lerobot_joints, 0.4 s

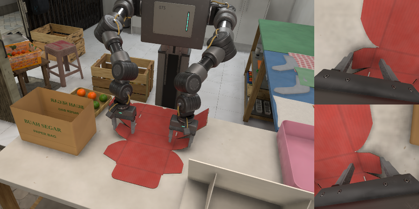R joints 89 1 -125 51 -58 21 -30, 644 -111 804, 1 5 -100, -6 -100 -5, 75. L joints 87 3 -123 45 -61 22 -44, 657 147 802, 0 -4 -100, -5 -100 4, 76. Torso joints 720. Base. Camera 1446 167 1533, -81 -14 -57, -21 98 6
{"right_j1.pos": 88.8, "right_j2.pos": 0.8, "right_j3.pos": -124.6, "right_j4.pos": 51.1, "right_j5.pos": -58.3, "right_j6.pos": 20.9, "right_j7.pos": -29.8, "right_grip.pos": 68, "left_j1.pos": 87.2, "left_j2.pos": 2.7, "left_j3.pos": -122.8, "left_j4.pos": 45.3, "left_j5.pos": -61.4, "left_j6.pos": 22.0, "left_j7.pos": -44.1, "left_grip.pos": 69, "t1.pos": 720.1, "forward.pos": 0.0, "left.pos": 0.0, "turn_left.pos": 0.0}

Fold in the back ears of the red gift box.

{"right_j1.pos": 91.1, "right_j2.pos": -2.3, "right_j3.pos": -123.5, "right_j4.pos": 49.8, "right_j5.pos": -60.5, "right_j6.pos": 23.1, "right_j7.pos": -28.7, "right_grip.pos": 67, "left_j1.pos": 89.9, "left_j2.pos": 0.8, "left_j3.pos": -120.8, "left_j4.pos": 47.0, "left_j5.pos": -63.8, "left_j6.pos": 22.3, "left_j7.pos": -41.9, "left_grip.pos": 67, "t1.pos": 719.9, "forward.pos": 0.0, "left.pos": 0.0, "turn_left.pos": 0.0}
